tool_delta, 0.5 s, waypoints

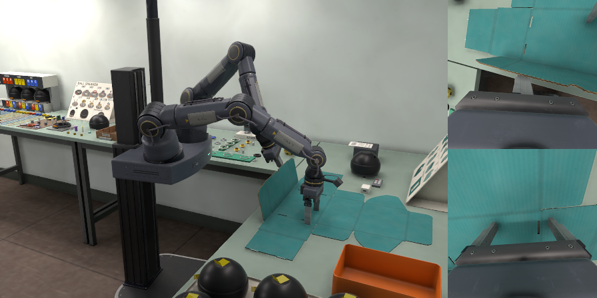R 320 679 1332, 0 100 0, -46 0 -89, 110. L 240 586 1574, 46 88 14, -31 31 -90, 0. Base. Camera 1475, 0 30 95, 100 1 0

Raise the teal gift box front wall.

R499500506500500499500 L569508527475473507500 B500500500
